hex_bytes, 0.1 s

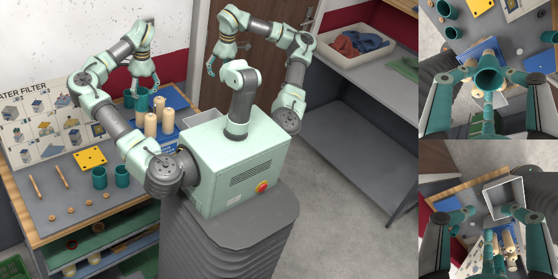R 149 907 1346, 0 100 0, -27 0 -96, 54, tips 0 -35 147, 30 17 146, -30 17 146. L -149 929 1215, 0 100 0, -60 0 80, 49, tips 0 33 146, 27 -16 146, -28 -16 146. Base. Camera 2065, 7 68 73, 99 -11 0

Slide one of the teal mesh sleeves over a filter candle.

8008008008008008009F38008008008008008008008008008037FD8C1800800800C328008008008108057FD800800800800800800
